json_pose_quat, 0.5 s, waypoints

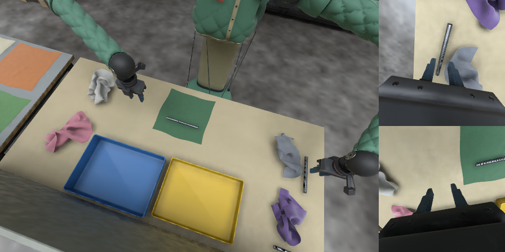R 637 -267 146, 0 0 -100, 1 100 0, 44. L 693 614 84, 0 0 -100, 2 -100 0, 31. Base. Camera 988 84 847, -39 -9 -92, -31 95 4
{"right": {"position": [0.637, -0.267, 0.146], "rotation": [0.002, 0.003, 1.000, -0.001], "gripper": 0.044}, "left": {"position": [0.693, 0.614, 0.084], "rotation": [0.002, 1.000, 0.009, -0.001], "gripper": 0.031}, "base": [0.000, 0.000, 0.000]}

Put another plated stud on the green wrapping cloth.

{"left": {"position": [0.693, 0.613, 0.069]}}
